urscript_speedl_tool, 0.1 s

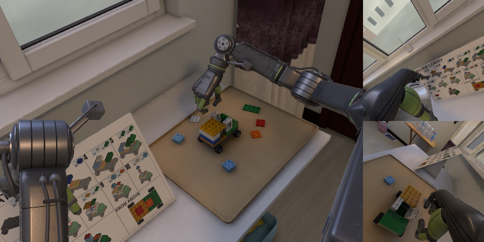R 29 730 842, 1 100 -1, -72 -1 -69, 17, tips 17 23 107, 18 67 108, 7 44 74, -10 40 66, -21 39 59. L -277 470 339, 0 100 0, 84 0 -54, 96, tips 15 12 123, 21 -106 124, 4 -106 125, -13 -107 122, -28 -104 102. Base. Camera 835, -6 67 74, 100 9 0

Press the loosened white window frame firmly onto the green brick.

speedl(in_tool([-0.016, -0.017, 0.003, 0.00, 0.00, 0.00]), a=5) # right
rq_move(223) # right
set_thumb([0.002, 0.012, 0.000]) # right
set_index([0.003, -0.015, 0.000]) # right
set_middle([0.000, 0.000, 0.000]) # right
set_ring([0.000, 0.000, 0.000]) # right
set_little([0.000, 0.000, 0.000]) # right
speedl(in_tool([0.000, 0.000, 0.000, 0.00, 0.00, 0.00]), a=5) # left
rq_move(0) # left
set_thumb([0.000, 0.000, 0.000]) # left
set_index([0.000, 0.000, 0.000]) # left
set_middle([0.000, 0.000, 0.000]) # left
set_ring([0.000, 0.000, 0.000]) # left
set_little([0.000, 0.000, 0.000]) # left
set_base([0.000, 0.000, 0.00])
